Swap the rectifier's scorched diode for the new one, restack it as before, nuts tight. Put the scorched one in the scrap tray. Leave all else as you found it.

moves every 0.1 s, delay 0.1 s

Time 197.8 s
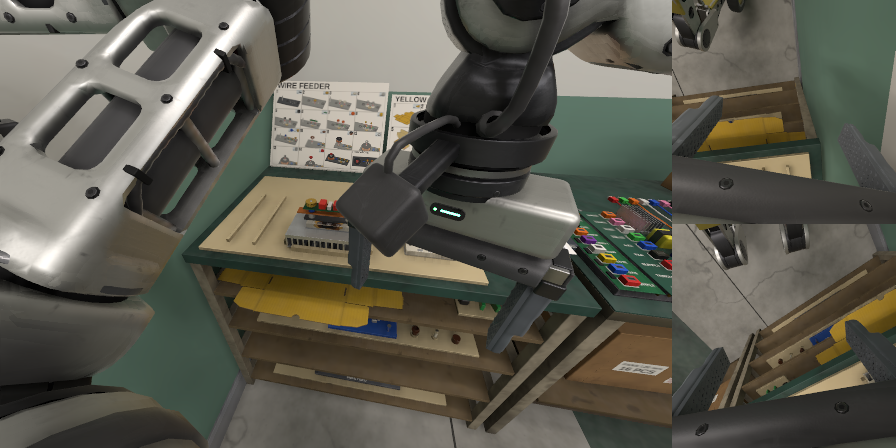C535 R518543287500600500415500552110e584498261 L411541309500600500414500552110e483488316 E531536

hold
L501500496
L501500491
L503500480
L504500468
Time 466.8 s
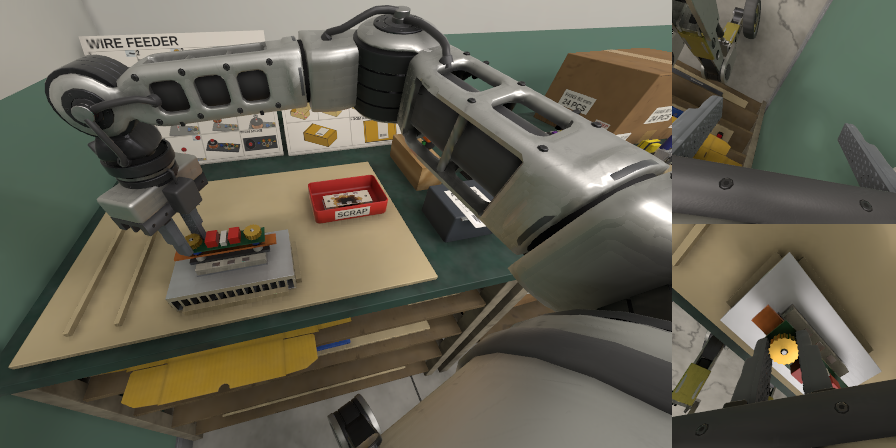C544 R442570317500600500528500596026e513512328 L420538180500600500414500449110e421473251 E470545

R500498500500501500500
hold
R500500500500497500500
R500500500500481500500
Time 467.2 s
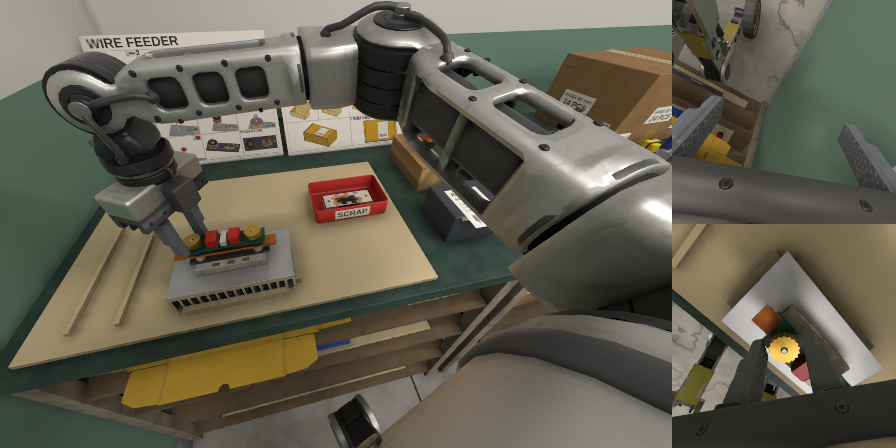C544 R442570317500600500527500596033e513512328 L420538180500600500414500449110e421473252 E470545

R500500500500463500500
R500500500500455500500
R500500500500453500500
R500500500500453500500
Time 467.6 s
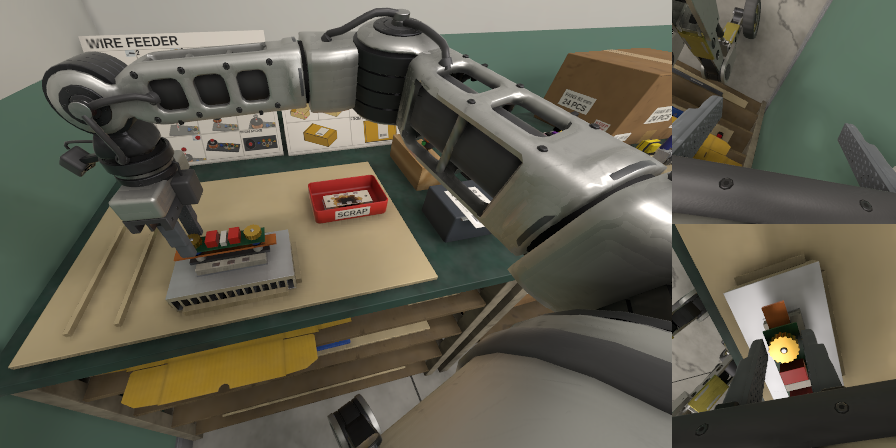C544 R442570317500600500477500597033e513513329 L420538180500600500414500449110e421473252 E470545

R500501500500456500467
R500501500500472500500
R500500501500489500500
hold
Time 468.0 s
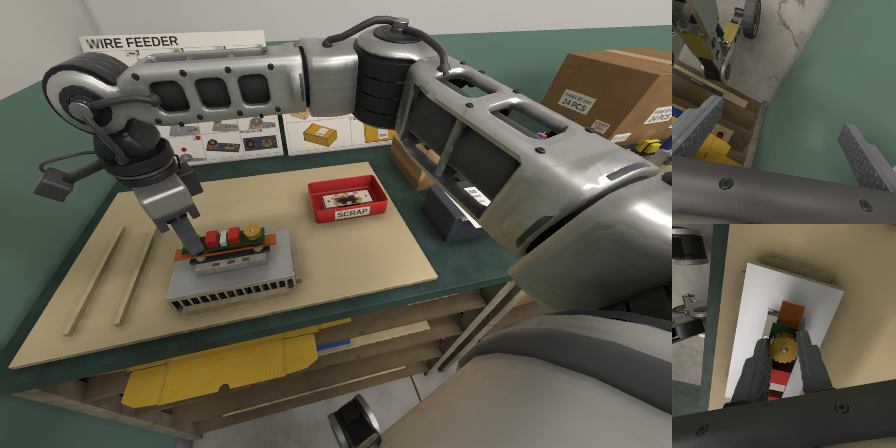C544 R442570317500600500432500574024e513515329 L420538180500600500414500449110e421473252 E470545

R500501500
R500505500
R500509500500503500500
R500510501500520500500
R500510501500538500500
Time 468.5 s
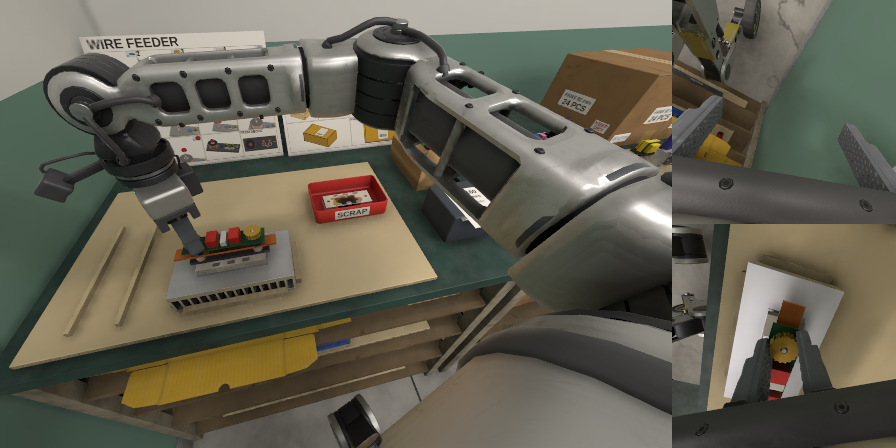C544 R442570317500600500440500580024e513515329 L420538180500600500414500449110e421473252 E470545

R500510501500547500500
R500510500500549500500
R500510500500549500500
R500509500499546499500
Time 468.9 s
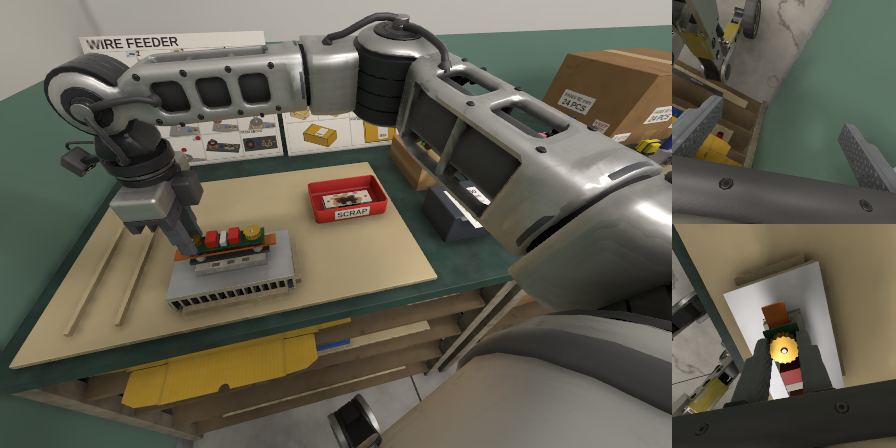C544 R442570318499600501502499600024e513514329 L420538180500600500414500449110e421473252 E470545

R500505500499531499500
R500501500500513500510
R500500500500504500508
hold
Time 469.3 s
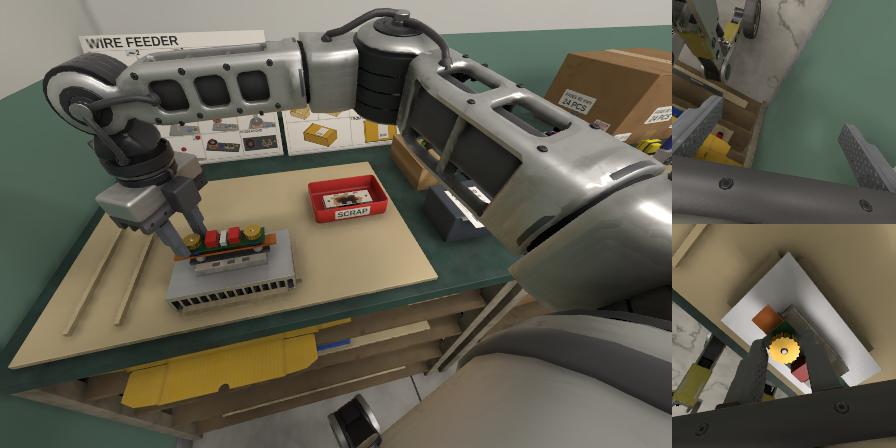C544 R442570317500600500528500596034e513513329 L420538180500600500414500449110e421473251 E470545

hold
R500499500500497500500
R500499500500481500500
R500500500500464500500
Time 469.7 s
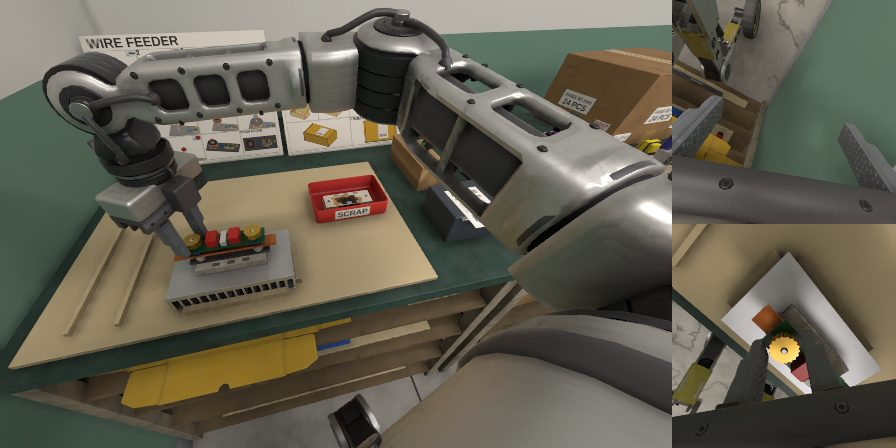C544 R442570317500600500524500597033e513513329 L420538180500600500414500449110e421473251 E470545

R500501500500455500500
R500501500500453500500
R500500500500452500500
R500500500500456500467
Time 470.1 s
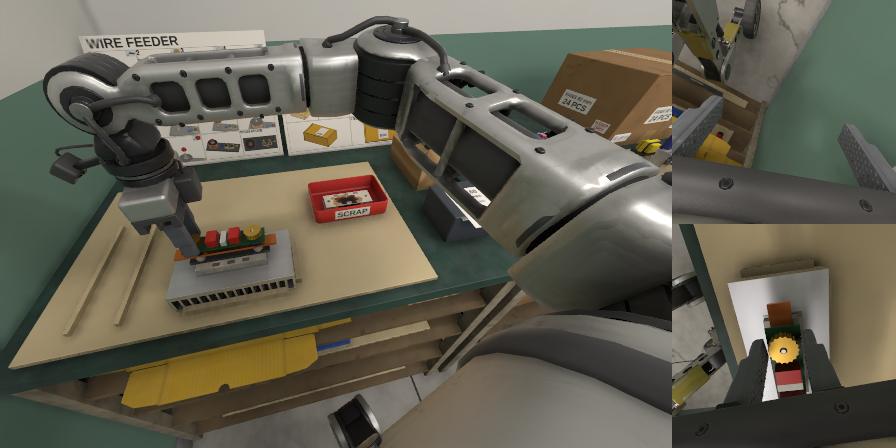C544 R442570317500600500452500588033e513515329 L420538180500600500414500449110e421473251 E470545

R500500500500472500500
hold
R500500501500498500500
R500501501
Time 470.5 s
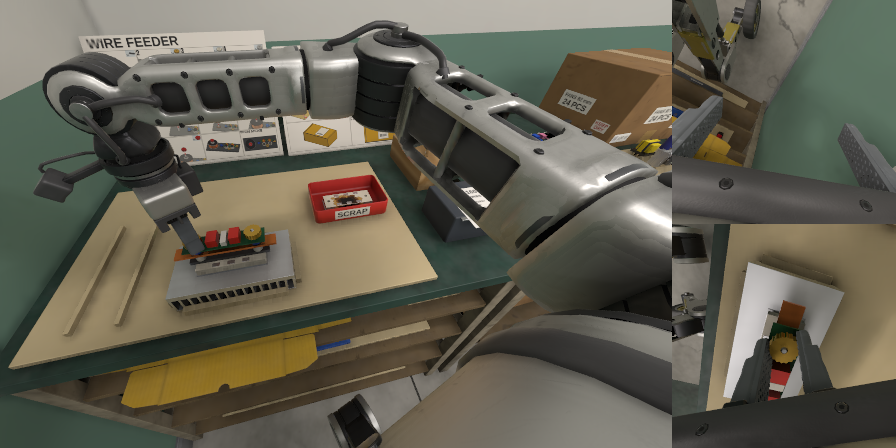C544 R442570317500600500432500573025e513516329 L420538180500600500414500449110e421473252 E470545

R500505501
R500509500500503500500
R500509501500520500500
R500509501500538500500e501498500
R500509501500547499500
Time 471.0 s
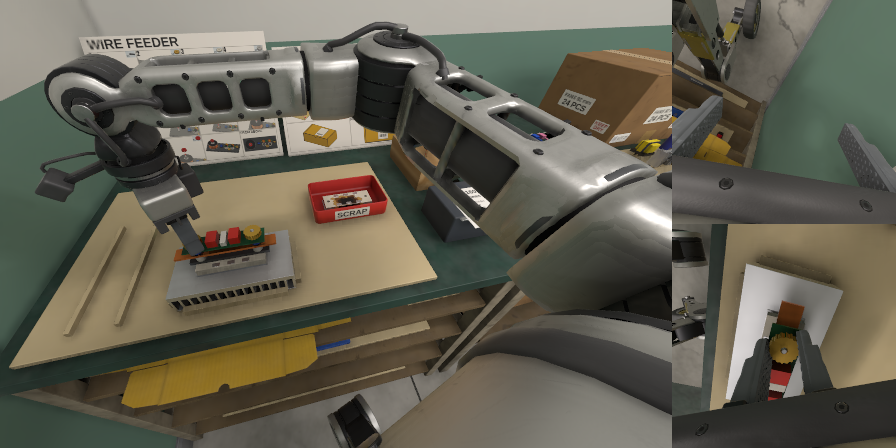C544 R442570317499600500439499579025e513516329 L420538180500600500414500449110e421473252 E470545

R500507500500549499500
R500507500500550500500
R500506500500546500500
R500503500500530500500
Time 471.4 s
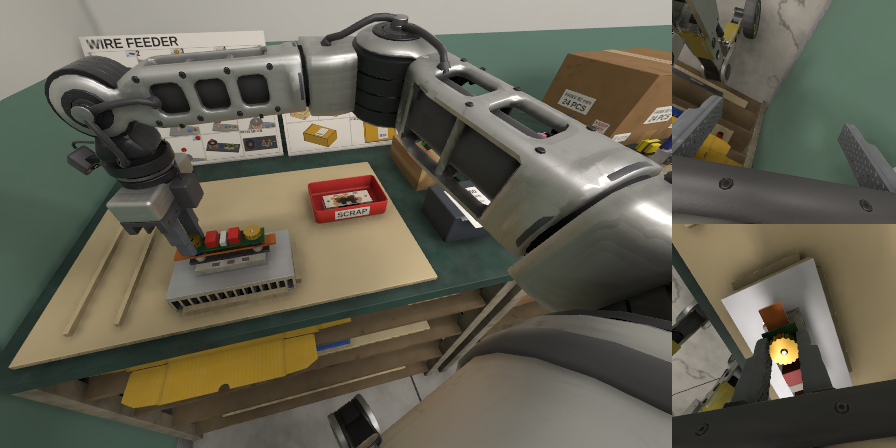C544 R442571317500600500503500600025e513514329 L420538180500600500414500449110e421473252 E470545

R500499500500512500510
R500498500500503500509
hold
hold
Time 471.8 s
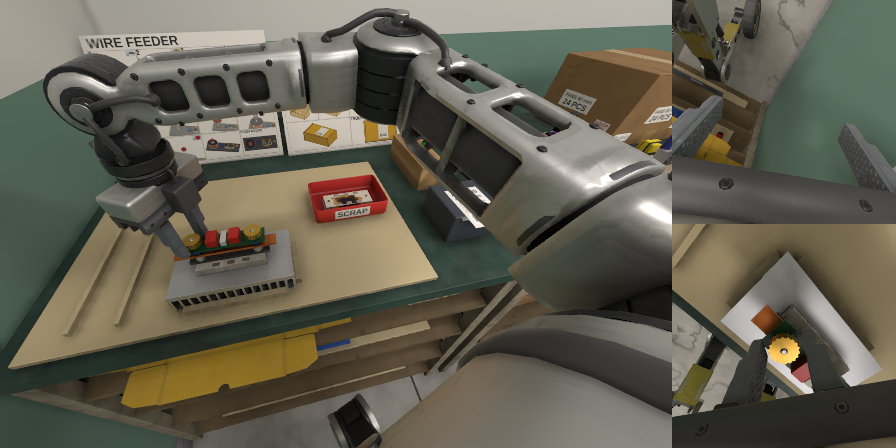C544 R442570317500600500529500596034e513513329 L420538180500600500414500449110e421473251 E470545

hold
hold
R500494500
R501487500500500500537
R504476498
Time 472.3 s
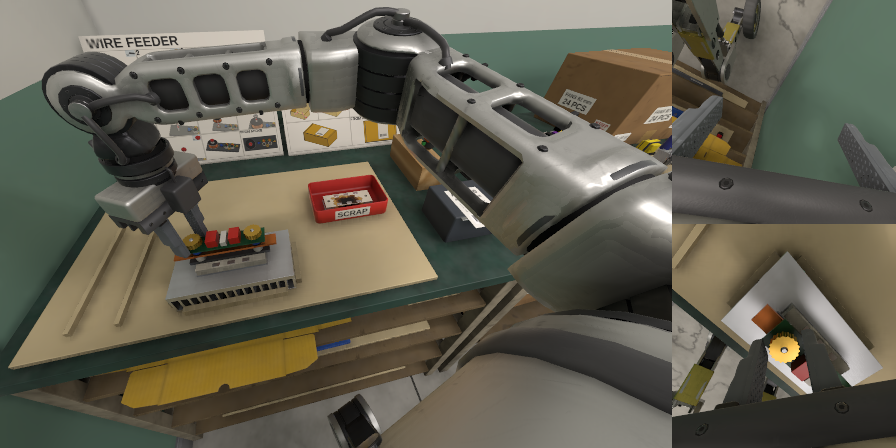C544 R442568317500600500529500596034e513512328 L420538180500600500414500449110e421473251 E470545

R508467496
R516462492
R524462488
R526464487
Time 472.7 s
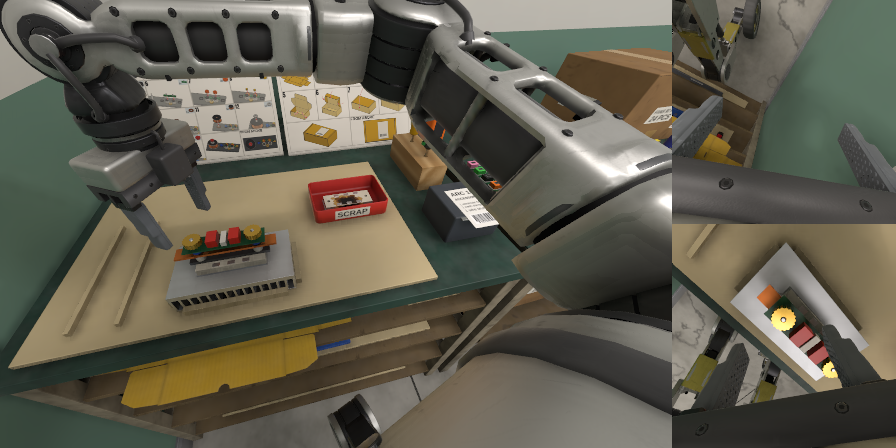C544 R446556316500600500529500596071e517506329 L420538180500600500414500449110e421473252 E470545

R523469489
R517478492
R511487495
R505495498
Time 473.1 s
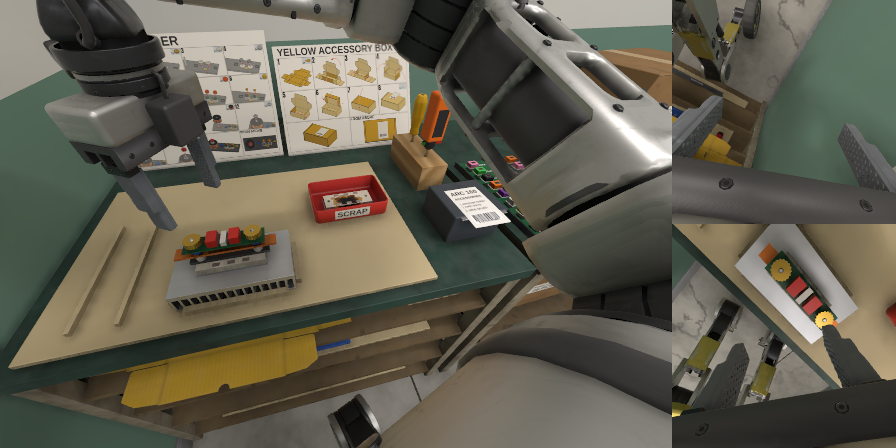C544 R456543311500600501529500596071e525499329 L420538180500600500414500449110e421473252 E470545

hold
hold
hold
R500500500
